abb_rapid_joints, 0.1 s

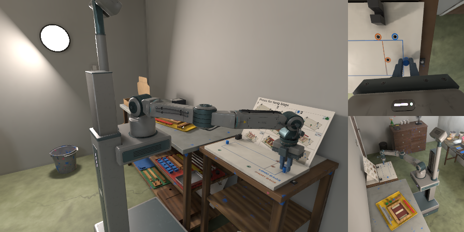R joints 76 89 86 40 -84 84 -37, 466 -598 42, 8 -1 -100, 1 -100 1, 16. Torso joints 520. Base. Camera -377 -947 522, 54 79 -29, 82 -57 -1
MoveAbsJ [75.9,89.2,86.2,39.6,-84.1,84.3,-36.9], vmax, fine, tool0;
g_MoveTo 16.4;
Set_torso [520.1];
Set_base [0.0,0.0,0.0];

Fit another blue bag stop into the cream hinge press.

MoveAbsJ [75.7,89.9,85.7,39.2,-84.1,83.6,-37.2], vmax, fine, tool0;
g_MoveTo 0.4;
